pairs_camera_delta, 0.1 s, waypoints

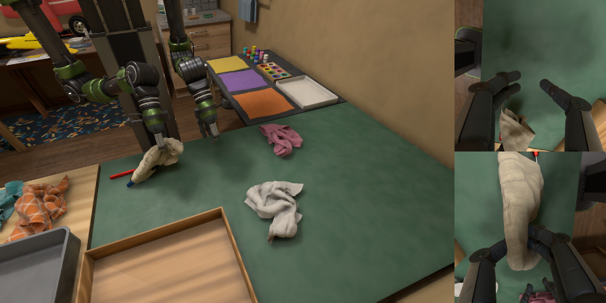R -223 -20 722, 4 71 70, -29 -66 69, 0, tips 0 -19 143, 12 -4 143, -12 -6 144. L -63 -55 764, 4 71 70, 52 58 -63, 30, tips 0 24 146, 12 -23 146, -12 -23 147. Base. Camera 600, -4 -71 -70

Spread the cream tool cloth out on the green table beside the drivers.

R: position x=+5 y=-1 z=+1 rotation rx=-0.1 ry=+0.1 rz=+0.5 grip=+1 thumb thumb_x=+0 thumb_y=+5 thumb_z=-2 index index_x=+0 index_y=-3 index_z=-2 middle middle_x=+0 middle_y=-3 middle_z=-1 | L: position x=+5 y=+0 z=+2 rotation rx=-0.1 ry=-0.2 rz=+0.2 grip=+1 thumb thumb_x=+0 thumb_y=-1 thumb_z=+0 index index_x=+0 index_y=+0 index_z=+0 middle middle_x=+0 middle_y=+0 middle_z=+0 | base forward=+5 left=+55 turn_left=+0.0
